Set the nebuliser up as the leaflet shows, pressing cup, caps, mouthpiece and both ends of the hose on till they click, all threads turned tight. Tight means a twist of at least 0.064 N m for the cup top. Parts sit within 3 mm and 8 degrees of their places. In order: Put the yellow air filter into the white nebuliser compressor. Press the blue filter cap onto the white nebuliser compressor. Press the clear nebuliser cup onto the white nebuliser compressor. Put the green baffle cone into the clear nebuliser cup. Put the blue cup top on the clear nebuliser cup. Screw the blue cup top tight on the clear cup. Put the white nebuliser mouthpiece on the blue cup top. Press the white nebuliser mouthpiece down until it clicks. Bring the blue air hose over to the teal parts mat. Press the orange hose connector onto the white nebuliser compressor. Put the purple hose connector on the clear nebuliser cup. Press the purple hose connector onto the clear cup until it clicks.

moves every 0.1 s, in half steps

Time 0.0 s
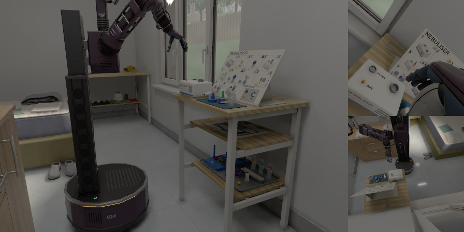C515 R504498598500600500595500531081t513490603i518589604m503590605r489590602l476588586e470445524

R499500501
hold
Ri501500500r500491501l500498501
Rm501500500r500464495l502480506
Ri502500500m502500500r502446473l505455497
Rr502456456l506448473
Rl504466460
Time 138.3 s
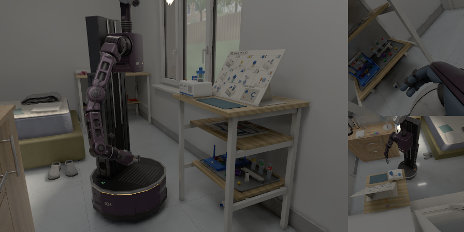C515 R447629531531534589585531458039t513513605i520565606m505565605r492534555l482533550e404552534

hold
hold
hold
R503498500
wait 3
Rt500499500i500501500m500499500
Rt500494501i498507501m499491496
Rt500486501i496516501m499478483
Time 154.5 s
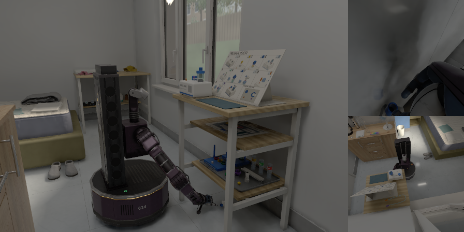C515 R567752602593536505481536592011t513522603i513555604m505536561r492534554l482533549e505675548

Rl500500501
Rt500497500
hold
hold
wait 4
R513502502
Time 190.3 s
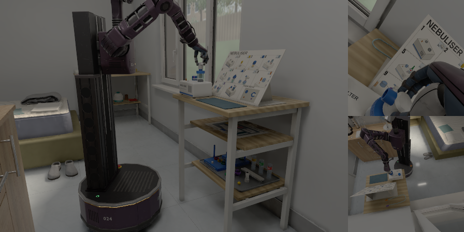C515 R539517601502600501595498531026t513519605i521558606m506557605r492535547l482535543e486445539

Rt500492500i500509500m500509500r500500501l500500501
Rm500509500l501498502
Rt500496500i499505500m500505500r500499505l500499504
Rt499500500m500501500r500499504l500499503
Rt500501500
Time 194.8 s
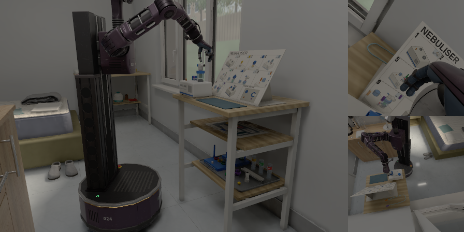C515 R545512603502600501595498531040t513513605i520565606m506566606r492534556l483533550e490451538

R499476501e491486503
R499472501t500501500
R497472503
R499476501500508500500
R499488501500520500500
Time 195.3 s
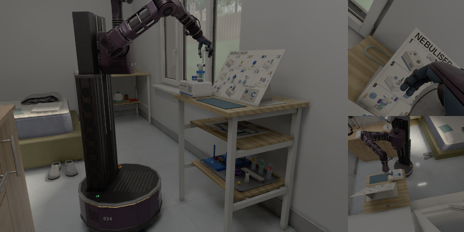C515 R545505603502600501596498530040t513513605i520566606m506566606r492534556l483533550e488448538

R499496501500536500500
R498500504499552501500
R500500503499562501500e491480561
R498500504499566501500
R499498501500558500500e503502550
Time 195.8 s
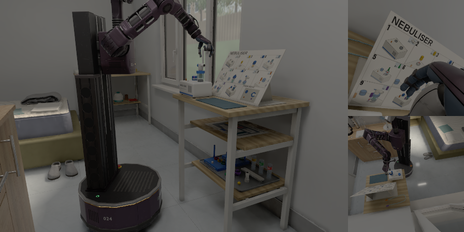C515 R545505603501600500600499491040t513513605i520566606m506566606r492534556l483533550e487444550

R497500503500544500500e512516527
R497500500500528500500
hold
R499500501
hold
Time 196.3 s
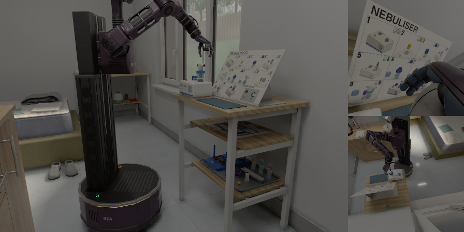C515 R545505603501600500593499464040t513513605i520566606m506566606r492534556l483533550e488446554

R499500501
hold
Rt500497500i500504500m499496498
Rt500490501i498511501m498483489
Rt500482500i495518500m499476476
Rt500480498i495519498m500477465
Ri495512497m502486472
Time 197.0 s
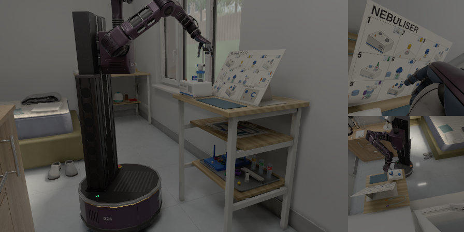C515 R545505603501600500593499464053t513497605i516584606m504542582r492534556l483533550e488446554

hold
Rm500498494
Rm500500495
Rt500499500
hold
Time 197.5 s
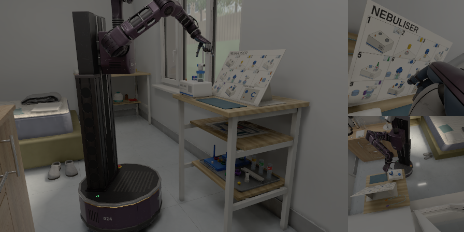C515 R545505603501600500593499464059t513490603i513586605m505536563r492534556l483533550e488446554

B502506507
B505518519
B508532533
B510544545
B511554555
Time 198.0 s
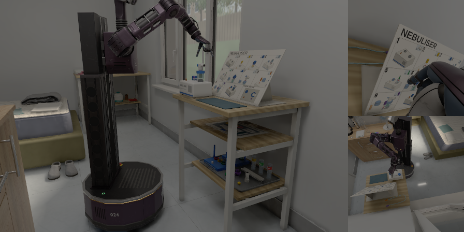C515 R548505626501600501596499473059t513489603i513586605m505536563r492534556l483533550e495446573

B512559561
B513561564
B513558561
B512554556
B510545547
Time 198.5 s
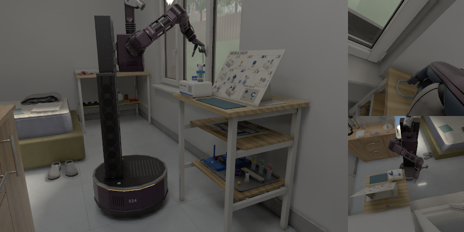C515 R545505687501600500600499495059t513489603i513586605m505536563r492534556l483533550e505446622

B507534535
B504520522
hold
hold
hold
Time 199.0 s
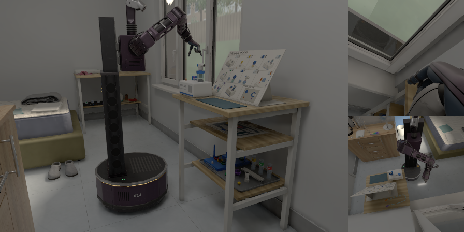C515 R540505705501600501600499502059t513489603i513586605m505536563r492534556l483533550e506446638

hold
hold
hold
hold
hold
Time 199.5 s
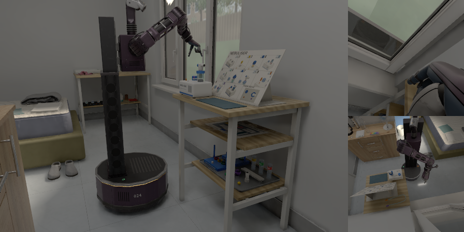C515 R540505705501600501600499502059t513489603i513586605m505536563r492534556l483533550e506446638

R513512488500506500500t500507501i500494499
R530528474500512500500t500511498i500488491
R554548455500520500500t500512495i500487490
R568560441500526500500t500512488i500489487
R577568433500528500500t500511488i500490493
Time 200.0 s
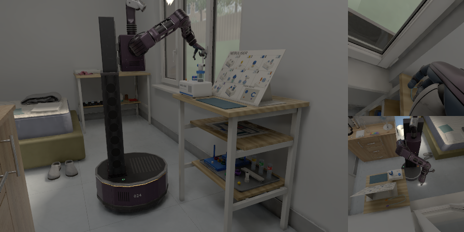C515 R548512699501600500600499492040t513502601i513573597m505536563r492534556l483533550e511451635

R581570431500530500500t501511492i501489497e530542482
R580570433500530500500t501511496i502489499
R578570431499530499500t501510499i501495500
R578570431499530499500t500504500i500496500
R578570431500530500500i500498500e531574487
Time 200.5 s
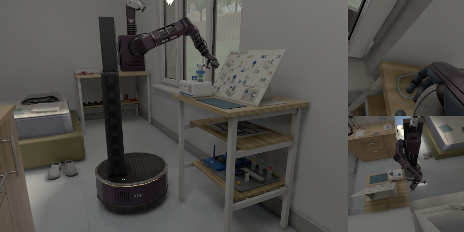C515 R571532680500600500593500464016t514519591i514559592m505536563r492534556l483533550e519464631

R580568433500530500500t500499500e527580491
R578570431499530499500t500503500e521584499
R572572440499528499500t500500499i500499499e514594509
R561576448499524499500t501505498i501495498m500500499r500500499l500500499
R539572466500516500500t500501499i500498499m500500499l500499500
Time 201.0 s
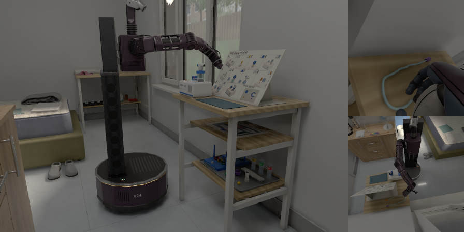C515 R590550664499600500582500442014t514520590i515556591m505536562r492534556l482533550e524487632

R519556485t501506499i501495499m500500498r500500498l500500499
R504530499500502497500t500501501i499503501m500500501r499500500l500500501
Rt500500501m500500501
Rr500500501
hold
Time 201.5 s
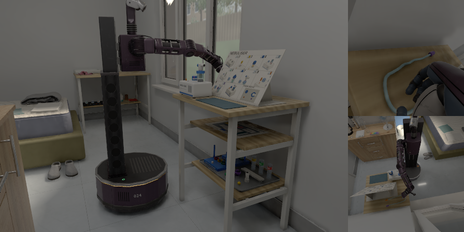C515 R593558662500600500580500439012t514522591i514557591m505536562r492534555l482533551e523494635

hold
hold
R497518503
R497536503
R497542503500498500500
R497532503
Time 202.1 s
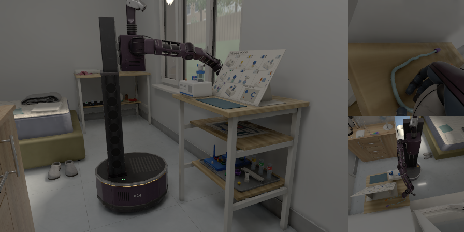C515 R593565662500600500580500440012t514522591i514557591m505536562r492534555l482533551e522499636

R497518503e496524504
hold
hold
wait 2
Rt500505500i500496501
hold
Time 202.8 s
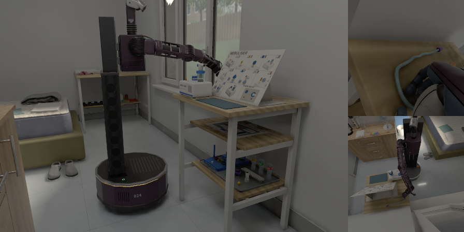C515 R593566662500600500580500440011t514523591i514556591m505536562r492534555l482533551e521502637

Ri500495500
Ri501495500
Ri500495500
Rt500496500i501495500
Ri500495500
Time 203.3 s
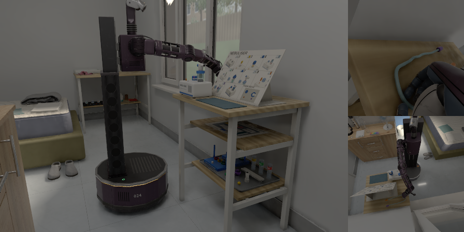C515 R593566662500600500580500440004t514526591i515549592m505536562r492534555l482533551e521502637

Ri500495500
Ri500495500
Ri501495500
Ri501495499
Ri501496499
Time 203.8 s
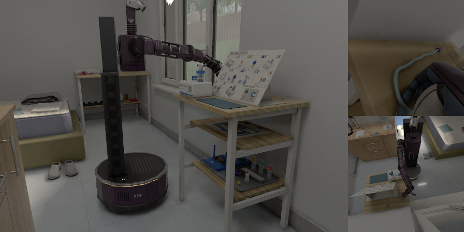C515 R593566662500600500580500440004t514523591i516542592m505536562r492534555l482533551e521502637

Rt500503499i500499499l500500499
Rt501506499i501497498m500500498r500500498l500500498
Rm500500497
Rt501505499r500500497l501500498
Rt501505498i500495497m500500497l501500498
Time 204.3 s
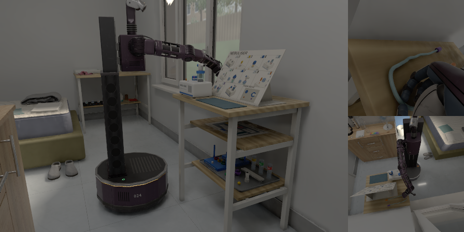C515 R593566662500600500580500440000t514526590i518541591m505536560r492534553l482533549e521502637

Rm500500497r500500498
Rt501505498r500500498l500500498
Rm500500497r500500498l500500498
Rr500500498
R497496500r500501498l500501498
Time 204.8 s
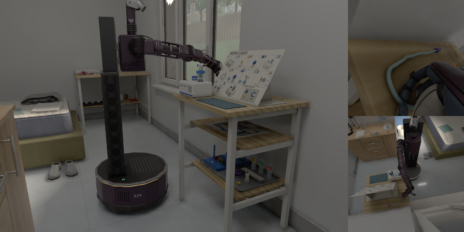C515 R593566662500600500580500440000t514527590i518541591m505536555r492534550l482533545e521502637

R497488500m500501499
R499474501m500501499
R500458503r499501499l500501499
R501446504499498499500
R504438507497496497500
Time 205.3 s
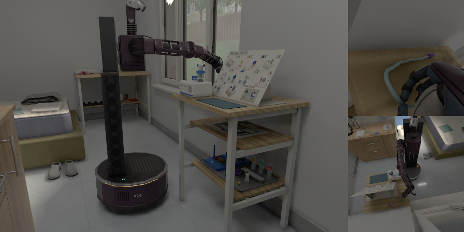C515 R593558663501600499581499441000t514527590i518541591m505537554r491535548l482535544e523497635

R503432509497496497500
R503428509497494494500i499494497
R501424507496490493500
R501418507493486490500t501505498
R497412508492482486500t501506498i500494496e499434476
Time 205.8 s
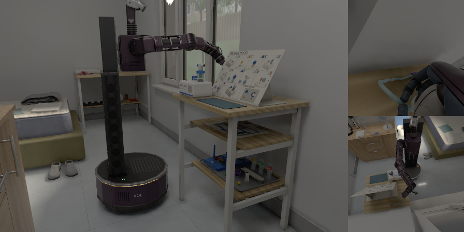C515 R595539664507600496585492448000t514526591i517541592m505537554r491535548l482535544e524485631

R496410507489478483500e496430473
R494408506491478481500e494432470
R491410503492478483500e492438466
R487410501492478483500e488436464
R482412498492478483500
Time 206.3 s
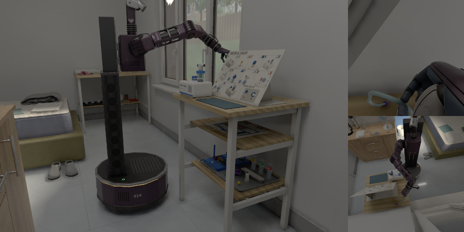C515 R593516665524597491591474467000t514526591i517541592m505537554r491535548l482535544e522468623

R473412495493480484500
R465416492496482487500
R459418486497484489500
R454422483497484489500e472446447
R450424482497486489500e467446448
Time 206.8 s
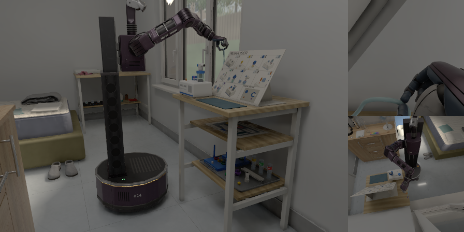C515 R586497662536593493591464480000t514526591i517541592m505537554r491535548l482535544e517454610

R448426483499486490500e459440456
R450428482497486491500e454442458
R448426480497486491500e456450454
R448428480497488491500e459462451
R448426480500488492500e459470448
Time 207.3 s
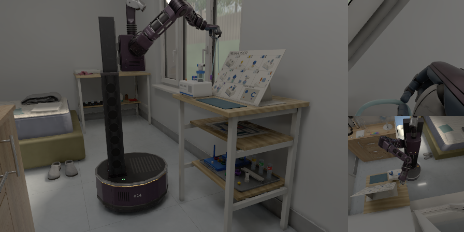C515 R572477656545589496589455493000t514526591i517541592m505537554r491535548l482535544e506441598

R448428480500486492500e460476449
R455438485499488493500e464480457
R464450488499490493500e471486467
R479472495
hold
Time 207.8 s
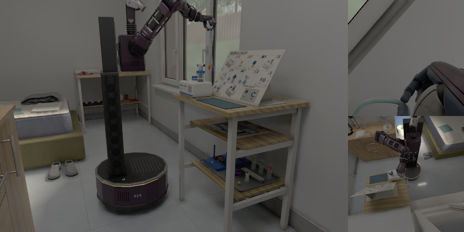C515 R564465653550586500586450500000t514526591i517541592m505537554r491535548l482535544e498436588

R499498501
hold
hold
hold
hold
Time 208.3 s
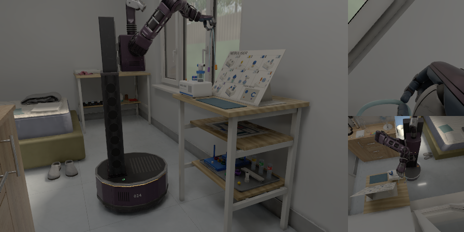C515 R564465653550587500587450500000t514526591i517541592m505537554r491535548l482535544e498436588

hold
hold
hold
hold
hold
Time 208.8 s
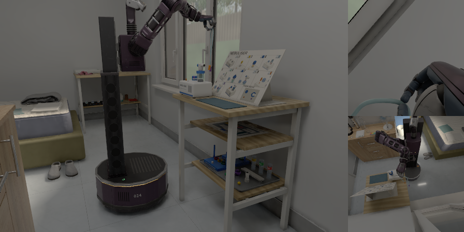C515 R564465653550587500587450500000t514526591i517541592m505537554r491535548l482535544e498436588

hold
hold
hold
hold
hold
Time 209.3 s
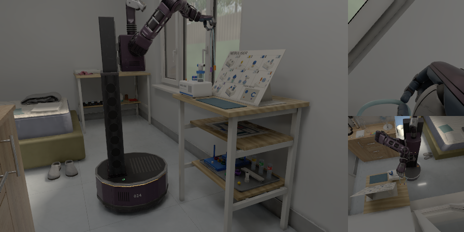C515 R564465653550587500587450500000t514526591i517541592m505537554r491535548l482535544e498436588

hold
hold
hold
hold
hold
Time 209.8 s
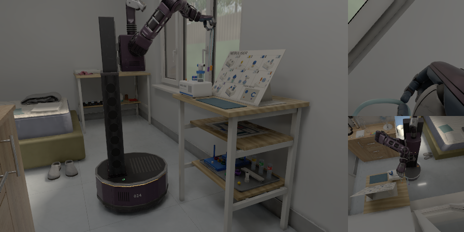C515 R564465653550587500587450500000t514526591i517541592m505537554r491535548l482535544e498436588

hold
hold
hold
hold
hold
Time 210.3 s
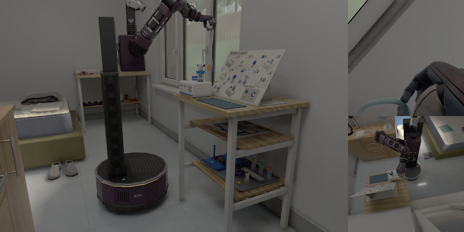C515 R564465653550587500587450500000t514526591i517541592m505537554r491535548l482535544e498436588

hold
hold
hold
hold
hold
